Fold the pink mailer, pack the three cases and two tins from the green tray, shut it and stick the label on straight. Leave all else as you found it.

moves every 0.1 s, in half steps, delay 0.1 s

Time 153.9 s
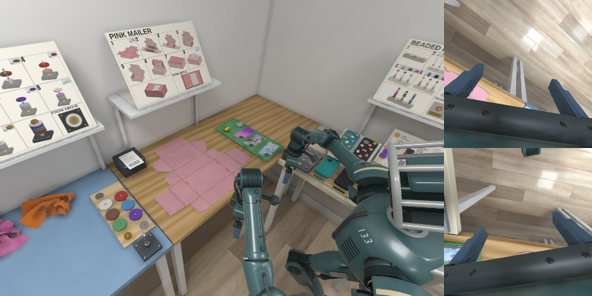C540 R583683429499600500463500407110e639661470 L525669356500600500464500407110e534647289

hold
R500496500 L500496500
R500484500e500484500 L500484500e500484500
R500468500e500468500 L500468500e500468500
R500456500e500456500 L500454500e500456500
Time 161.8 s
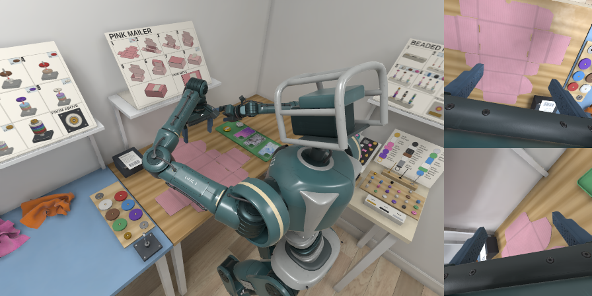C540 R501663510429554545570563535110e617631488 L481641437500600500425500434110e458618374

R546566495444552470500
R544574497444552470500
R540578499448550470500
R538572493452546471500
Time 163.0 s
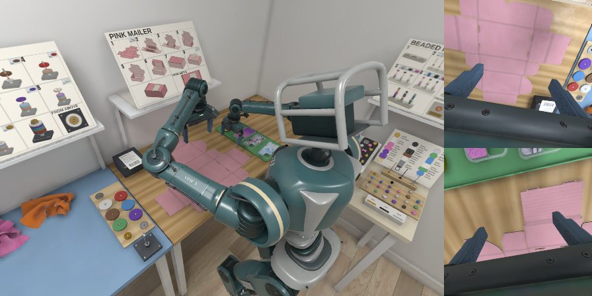C540 R521693502496600505573506432110e598636487 L481641437500600500425500434110e458618374

R504502494
hold
R502500500500500500500
hold
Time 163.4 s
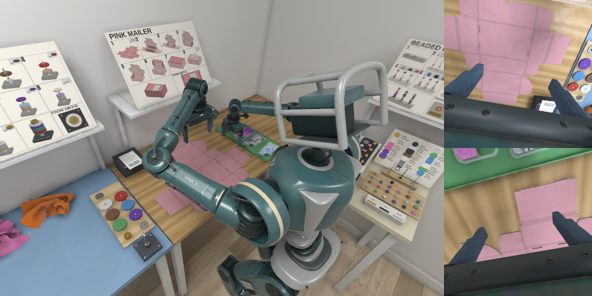C540 R522694500500600500571500430110e597636486 L481641437500600500425500434110e458618374

hold
R496504504500500500485 L477528492500522500486e486498473
R494506506500500500470 L453558485500544500472e476492450
R492508507 L438574480500552500500e474494440
R492508507500500500469 L440572480500552500470e478510449
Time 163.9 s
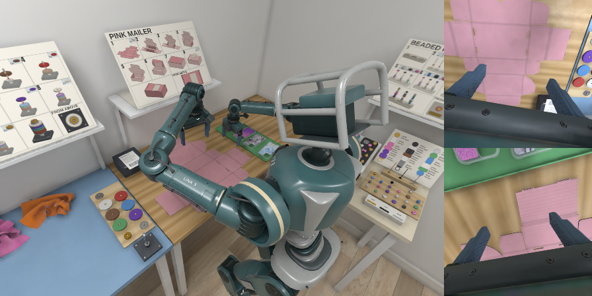C540 R521694501500600500571500429096e596637486 L477647436500600500415500447098e456618369

R492506507 L443568482500554500500e483522461
R492506507500500500471 L443570482500554500473
R492506507 L441570482500554500500
R492506507500500500474 L442570480500554500477
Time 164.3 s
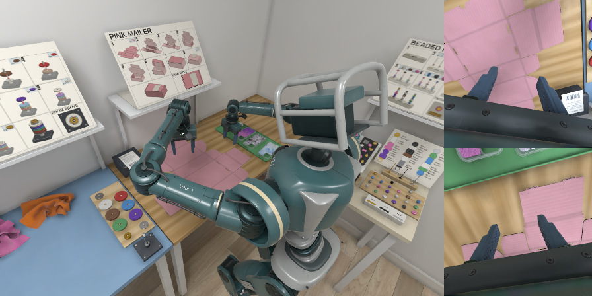C540 R520696502500600500571500429060e594637486 L464662432500600500402500482062e452621360

R492508507 L442572480500552502500
R493510509500500500477 L441572482502552502480
R493512509 L441570482500554500500
R492514507500500500482 L443570482500554500480
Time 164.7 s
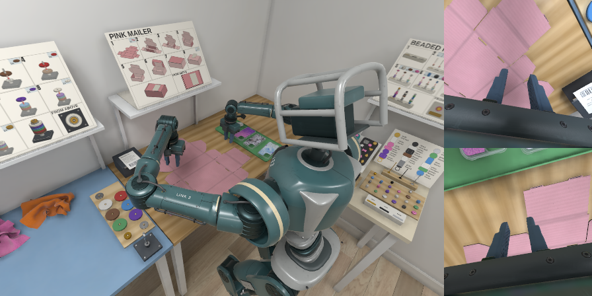C540 R518697503500600500571500429030e592638485 L453675428500600500401500516034e450629353

R492518507e488502495 L443570482500554500500
R494524506502500500490e490500497 L443572482500552500485
R496542504e490514495 L449574484502546502500
R498556502 L461576487502538502500
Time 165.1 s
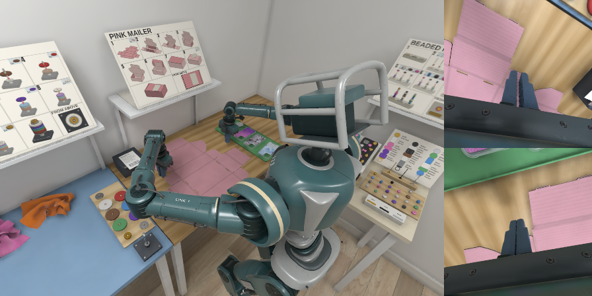C540 R517701505500600500571500429000e589639484 L439692424501600500417501556001e449634350

R498540502 L475570492500524502500
L490566497
R500500500500500500500 L498540500
hold
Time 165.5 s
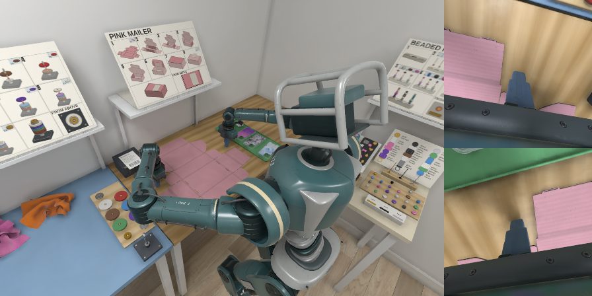C540 R516709506500600500571500429000e588643483 L434707422500600500429500571000e450641350

hold
hold
R500502500 L500500500
R500508500 L502508500
R502514500 L502514500
